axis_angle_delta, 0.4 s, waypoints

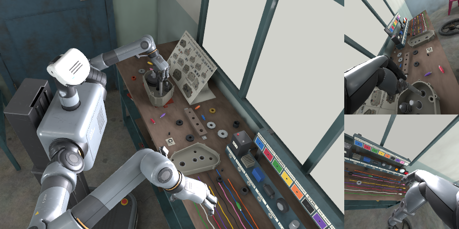R 516 -299 450, 0 0 -100, 100 0 0, 96, tips 17 -13 122, 29 106 123, 6 107 125, -18 107 121. L 328 535 204, 5 -2 -100, -86 52 -5, 4, tips 16 -35 123, 24 -56 125, 6 -55 124, -13 -42 57. Base. Camera 451 -707 1303, -2 66 -75, 99 9 5

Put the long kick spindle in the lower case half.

right position: 0.0 -0.1 0.0
left position: 0.0 0.1 -1.1; rotation: 0.52 0.85 0.11 0.3; gripper: 0.0; thumb: 0.2 -1.8 -0.7; index: -0.1 1.1 -0.4; middle: 0.0 0.8 -0.4; ring: 0.0 0.0 0.0
base: 0.0 0.0 0.0
